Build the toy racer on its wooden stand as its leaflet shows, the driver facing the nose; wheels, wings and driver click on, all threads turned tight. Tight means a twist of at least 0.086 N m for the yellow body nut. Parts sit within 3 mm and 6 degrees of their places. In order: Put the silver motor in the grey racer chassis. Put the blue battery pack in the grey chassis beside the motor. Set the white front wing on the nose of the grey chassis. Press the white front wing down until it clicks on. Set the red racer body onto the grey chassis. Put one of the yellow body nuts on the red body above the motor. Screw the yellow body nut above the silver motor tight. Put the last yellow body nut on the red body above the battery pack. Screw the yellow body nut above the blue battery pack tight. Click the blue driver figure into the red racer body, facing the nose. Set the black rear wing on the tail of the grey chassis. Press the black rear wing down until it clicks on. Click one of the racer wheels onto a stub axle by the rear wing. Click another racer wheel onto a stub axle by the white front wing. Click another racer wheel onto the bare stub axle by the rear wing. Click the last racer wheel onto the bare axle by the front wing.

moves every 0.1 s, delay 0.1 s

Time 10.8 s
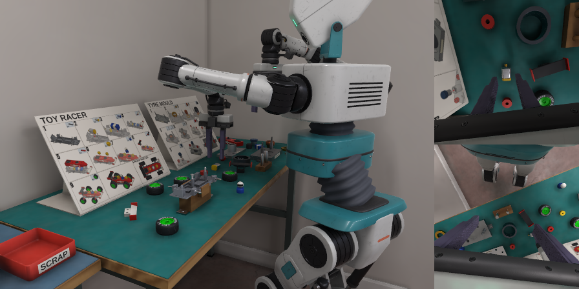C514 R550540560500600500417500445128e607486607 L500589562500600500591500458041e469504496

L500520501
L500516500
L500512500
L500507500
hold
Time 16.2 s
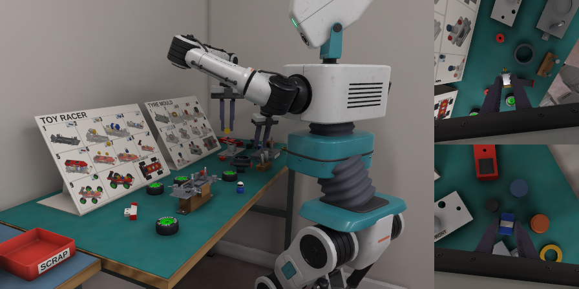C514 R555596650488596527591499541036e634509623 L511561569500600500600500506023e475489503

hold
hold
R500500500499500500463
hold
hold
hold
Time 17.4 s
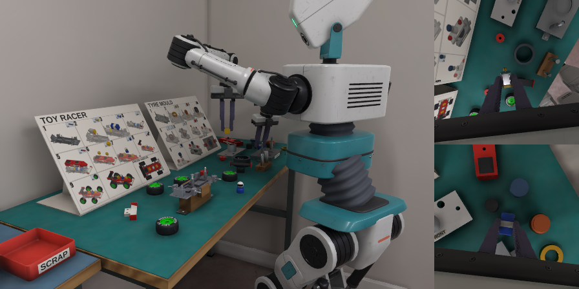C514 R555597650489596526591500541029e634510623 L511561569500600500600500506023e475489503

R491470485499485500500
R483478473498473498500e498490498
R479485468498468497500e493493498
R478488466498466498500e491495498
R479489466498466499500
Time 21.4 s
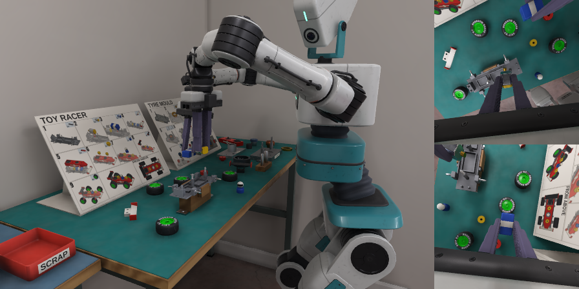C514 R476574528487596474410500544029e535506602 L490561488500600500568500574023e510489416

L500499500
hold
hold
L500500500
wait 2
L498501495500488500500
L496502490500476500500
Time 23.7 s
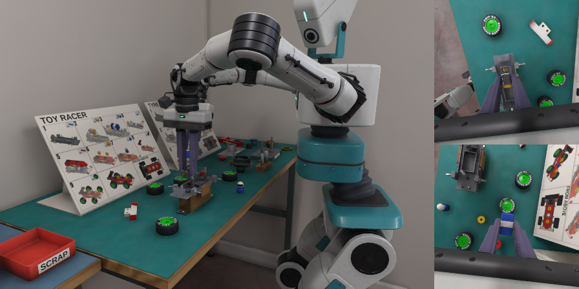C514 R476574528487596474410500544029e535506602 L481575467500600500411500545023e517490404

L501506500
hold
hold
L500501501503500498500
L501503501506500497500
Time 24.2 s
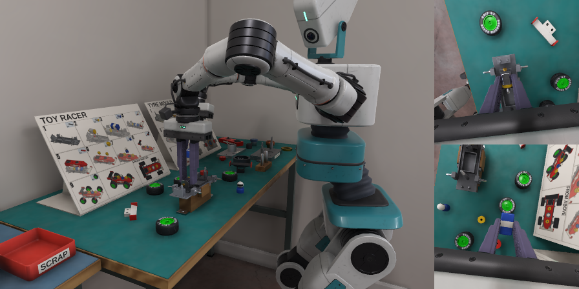C514 R476574528487596474410500544029e535506602 L481580467500600500411500545023e516492404

L501504500505500498500
L501505500
L500504500
hold
L499501499
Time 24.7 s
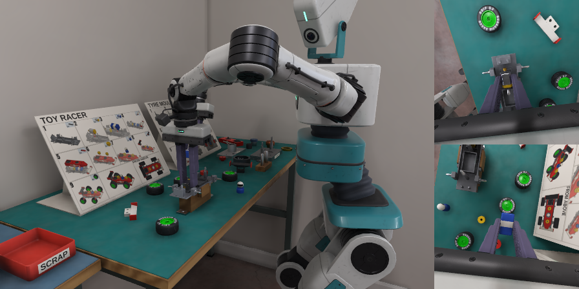C514 R476574528487596474410500544029e535506602 L481582468503600506411500545023e517495401

L499501498
L499501498
L499502499
L500502500498500501500e497504502
L500503500495500502500e495505504
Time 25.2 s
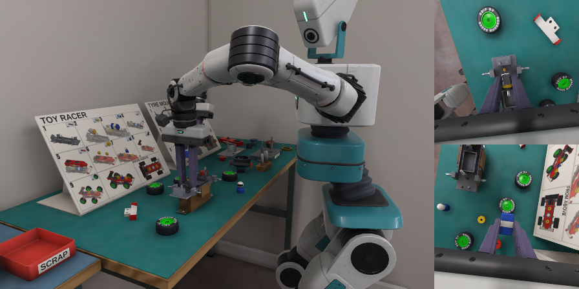C514 R476574528487596474410500544029e535506602 L481582467503600506411500545023e517495401

L500504501496500502500
L501505501497500502500
hold
L501504500
L501502500
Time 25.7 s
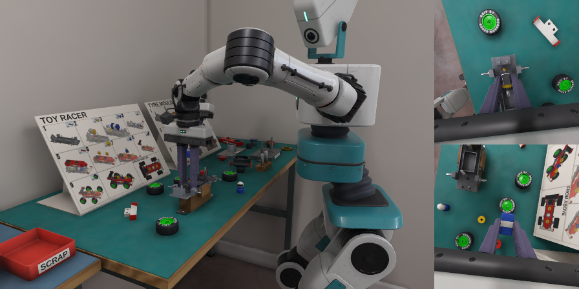C514 R476574528487596474410500544029e535506602 L481583467499600500411499545023e515496403

L501500500
hold
hold
L500500501500500499510
L500500501500500499509
hold
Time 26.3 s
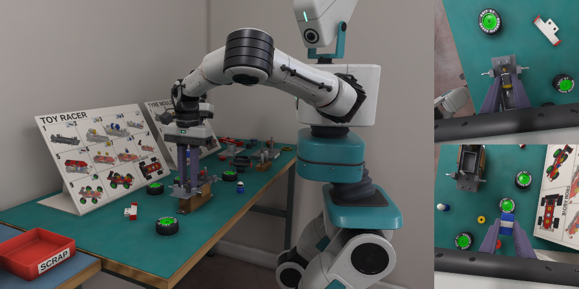C514 R476574528487596474410500544029e535506602 L481583468500600500411500545023e515496403

hold
hold
hold
R501499497 L500497499
R504497485 L500484499
R507494470 L498473497500502500500
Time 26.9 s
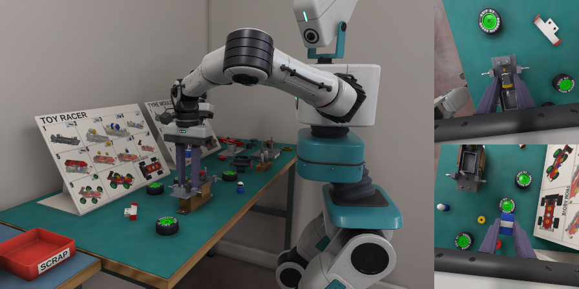C514 R476574528487596474410500544029e535506602 L481583468500600500411500545032e515496403

R510491458 L488477485500513500500
R511490452 L478488472500526500500
R511490449 L472499464500533500500e507508487
R511490449 L471506462500536500500e505510489
R511490450499501500500 L474509463500537500500e505512489
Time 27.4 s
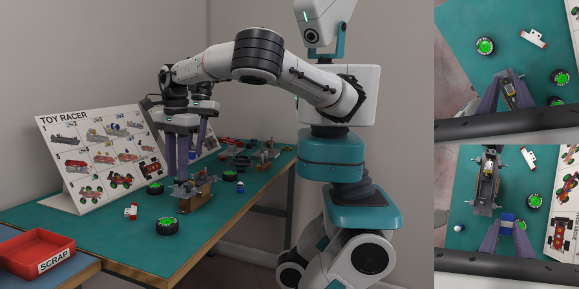C514 R482569505487596474410500544029e529502587 L473574457500600500431500572032e519497398

R511492452 L479510463499537501500e505511490
R510504459 L487509465499537501500e508510488
R508518469 L496509468499537501500e511509486
R504528484 L504509470499537501500e515509483
R501530496 L511509472500537500500e518511481
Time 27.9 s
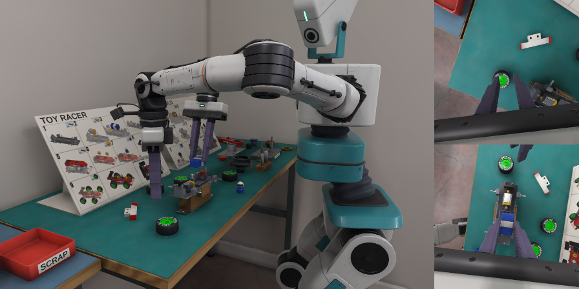C514 R487570481487596474411500545029e526502568 L464579437500600500494500600032e523503391

R500520500500500500500 L516509473500536500500e521512480
L520509475499536500500e524510480
L519508478499532500500
L515506482500526500500
L509504490500515500500
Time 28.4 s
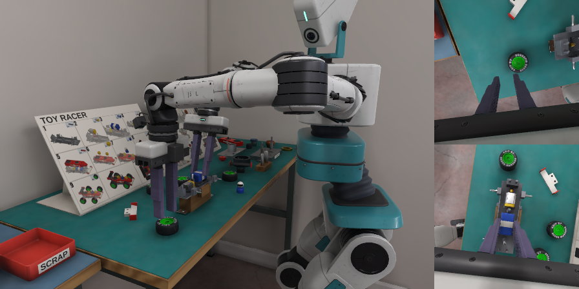C514 R488578480487596474411500545029e525506567 L472584423500600500557500582032e535509381

hold
hold
hold
R499502501504500502500
R499503502507500504500
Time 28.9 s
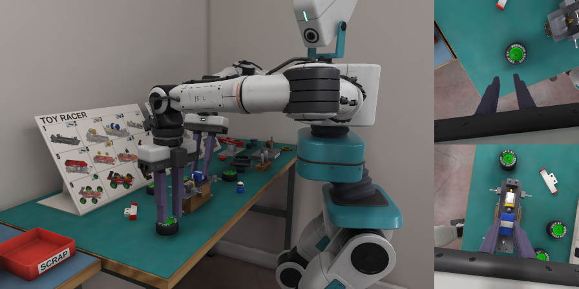C514 R488578480487596474411500545029e525506567 L474585420500600500568500574032e537510379

R500504502506500503500
R500505501
R500504500
R500502499
R501502498
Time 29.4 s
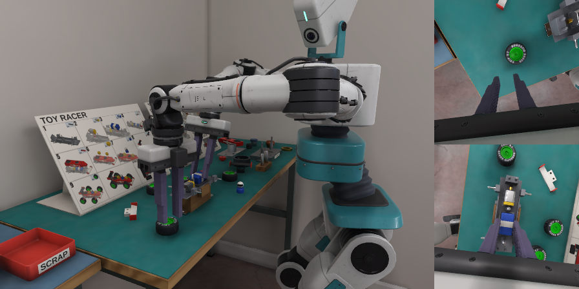C514 R487580481483597481411493545029e525504563 L475585420500600500567500574032e537510379

hold
R501503498
R501503498499500499500
R500505499497500498500
R500507500495500497500
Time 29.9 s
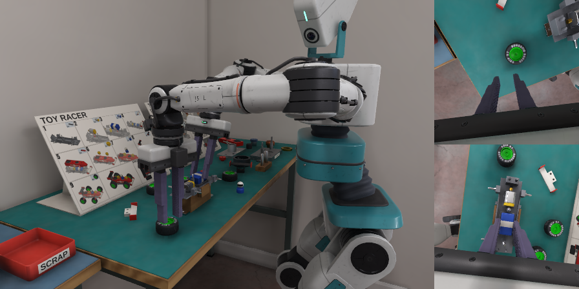C514 R487580480483596480411493545029e525504563 L475585420500600500567500574032e537510379

R501509501496500496500
R501512501498500497500
R501513501499500498500
hold
R501511502
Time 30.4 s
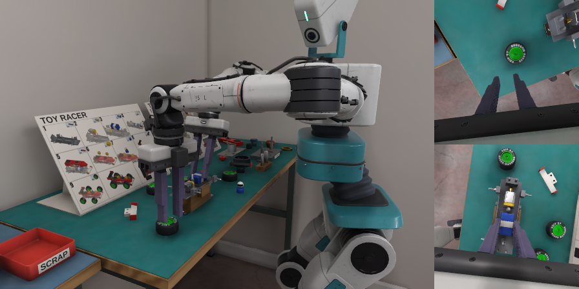C514 R487580480485595474411498545029e525506567 L475585420499600500567500574032e537510379

R501509502
R501508502
hold
hold
R501504502
R501501502
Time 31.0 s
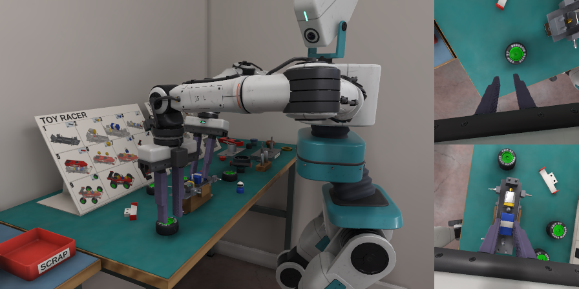C514 R487580480485595474411499545029e525506567 L475585420500600500567500574032e537510379

R501497502
R501494501
R500494499
hold
R500500500
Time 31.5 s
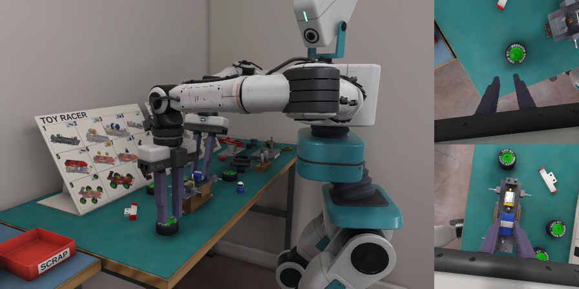C514 R487578481486596474411500545029e525505567 L475585420500600500567500574032e537510379

hold
hold
R500501501504500502500
R501503501507500503500
R501505500505500503500
R500505500502500501500
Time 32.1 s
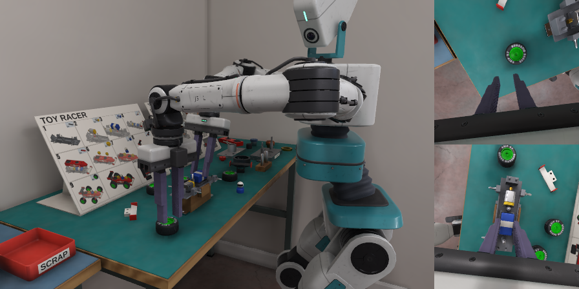C514 R488579481484597480411494545029e525504565 L475585420500600500567500574032e537510379

R500503499 L500500500
hold
R500502498
R500503497
R501503497
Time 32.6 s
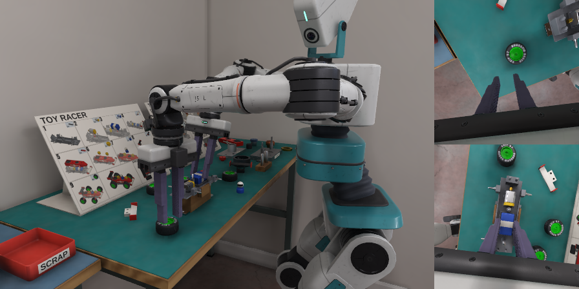C514 R487580480483597481411493545029e525504563 L475585420500600500567500574032e537510379

R501503498
R501505498497500498500
R501507499494500497500
R501509501495500496500
R501512501498500496500
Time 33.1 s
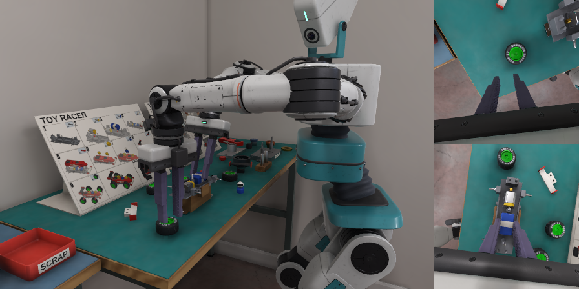C514 R487580480484595475411497545029e525505566 L475585420500600500567500574032e537510379

R501513501500500497500
hold
R501511501
R501509502
R501508502
hold
